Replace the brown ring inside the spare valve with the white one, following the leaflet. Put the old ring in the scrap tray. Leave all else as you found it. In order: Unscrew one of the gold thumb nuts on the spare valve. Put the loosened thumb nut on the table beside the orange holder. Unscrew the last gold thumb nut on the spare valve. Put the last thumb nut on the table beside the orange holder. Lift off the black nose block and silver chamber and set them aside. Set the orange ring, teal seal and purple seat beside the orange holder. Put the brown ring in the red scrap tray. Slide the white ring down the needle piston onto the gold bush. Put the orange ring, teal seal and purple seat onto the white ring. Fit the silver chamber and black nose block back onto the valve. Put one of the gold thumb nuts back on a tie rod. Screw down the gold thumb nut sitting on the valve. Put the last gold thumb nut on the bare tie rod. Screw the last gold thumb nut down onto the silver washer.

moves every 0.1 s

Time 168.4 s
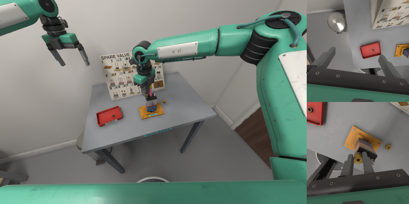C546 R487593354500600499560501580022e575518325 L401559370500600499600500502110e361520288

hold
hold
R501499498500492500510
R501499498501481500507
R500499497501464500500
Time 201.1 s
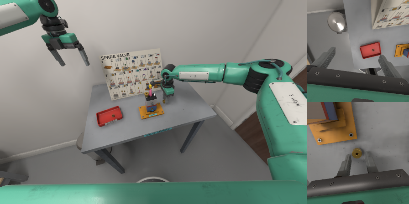C546 R518627374500600499470501595034e596548327 L401559370500600499600500502110e361520288

hold
hold
hold
R500499499500500500483
hold
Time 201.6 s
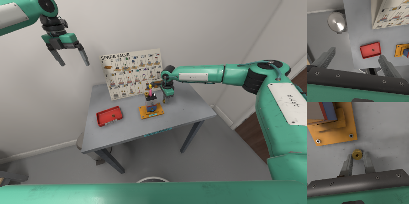C546 R518628374500600499470501595024e596548327 L401559370500600499600500502110e361520288

hold
R501499499
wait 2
R501494499500499500500
R501486499500498500500
R500473498500495500500
R499459497500490500500
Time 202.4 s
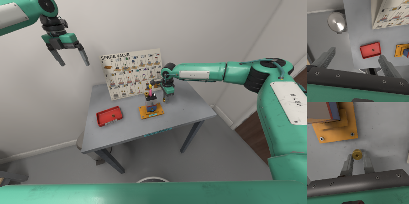C546 R518623373500600499466501594024e596546326 L401559370500600499600500502110e361520288

R495450494500487500500
R491448490500485500500e496475497
R487454487500484500500e493477498
R486464487500483500500e493484499
R486473486500482500500e493489500
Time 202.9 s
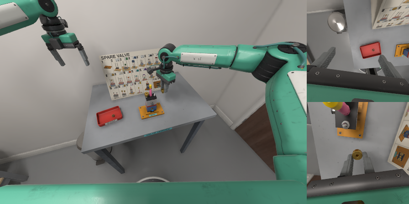C546 R513599369500600500441500581024e595534325 L401559370500600499600500502110e361520288

R485476485500482500500
R483477483500482500500
R480478481500481500500
R481481482500483500500
R485485485500487500500
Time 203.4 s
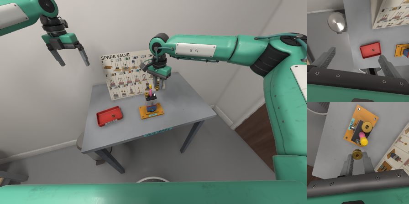C546 R503587360500600500418500557024e590529325 L401559370500600499600500502110e361520288

R491491490500492500500
R497496495
hold
hold
hold
R500500499
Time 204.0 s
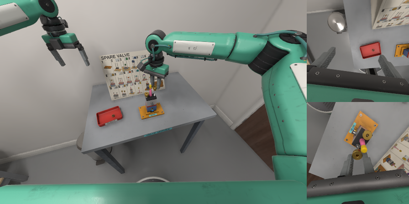C546 R500585358500600500414500551024e588528325 L401559370500600499600500502110e361520288

R500502499499500501500
R501503499
R501504499
R501504499
R500504499
